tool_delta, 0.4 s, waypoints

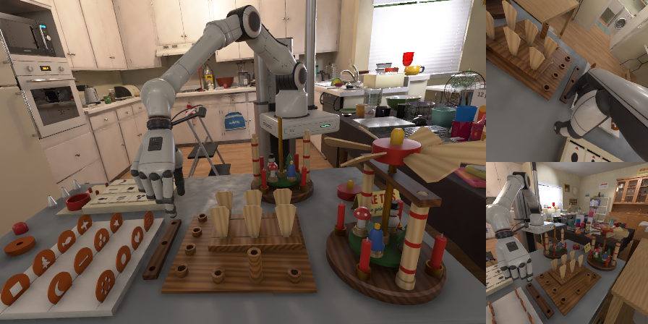R -209 317 588, 2 99 14, -2 14 -99, 47, tips 22 19 177, 22 113 178, 9 62 106, -14 57 94, -31 55 85. Base. Camera 371, -3 35 94, 100 8 0

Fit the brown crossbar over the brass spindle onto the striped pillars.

R501495520500500500501t500500500i500500500m500501500r499500500l501499499 B500500500
